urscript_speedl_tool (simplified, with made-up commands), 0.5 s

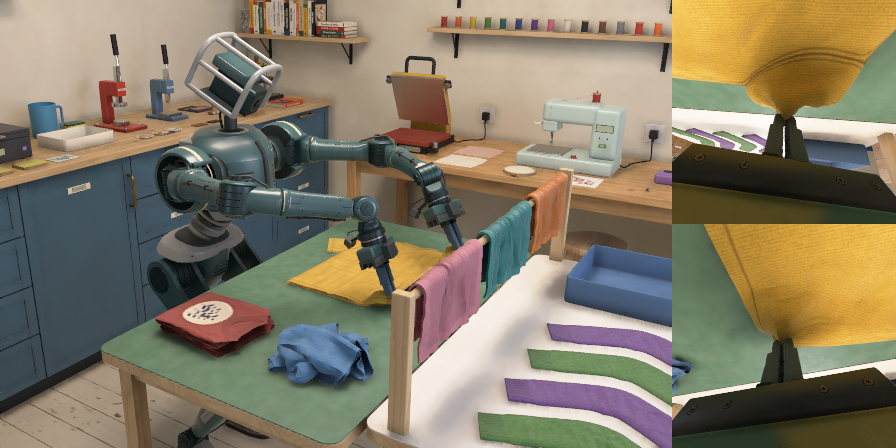R 133 707 1533, 32 93 -20, 53 0 85, 3. L 331 669 1728, 39 82 -43, 75 0 66, 5. Base. Camera 1534, 0 33 94, 100 0 0

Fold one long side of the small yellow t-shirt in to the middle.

right: speedl(in_tool([0.035, 0.001, -0.046, -0.02, -0.17, -0.01]), a=5)
right: rq_move(255)
left: speedl(in_tool([0.053, -0.028, -0.110, -0.25, -0.06, -0.34]), a=5)
left: rq_move(239)
set_base([0.000, 0.000, 0.000])
